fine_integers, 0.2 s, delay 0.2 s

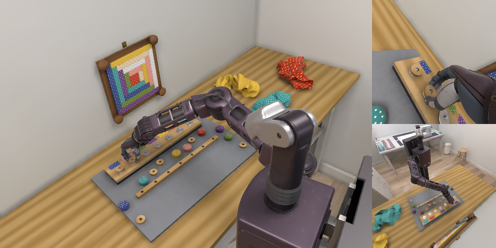R 655 -137 52, 1 -1 -100, 99 13 0, 23, tips 13 22 104, 20 58 105, 6 57 105, -8 36 47, -18 35 43. Base. Camera -37 399 881, 47 -62 -63, -83 -55 -9
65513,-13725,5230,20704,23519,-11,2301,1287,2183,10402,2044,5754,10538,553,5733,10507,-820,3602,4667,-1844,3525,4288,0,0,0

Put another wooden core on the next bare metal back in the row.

65551,-13735,5593,21071,23228,-12,3355,1289,1507,10419,2035,6441,10536,553,6405,10505,-828,3539,4677,-1818,3527,4291,0,-16,-1
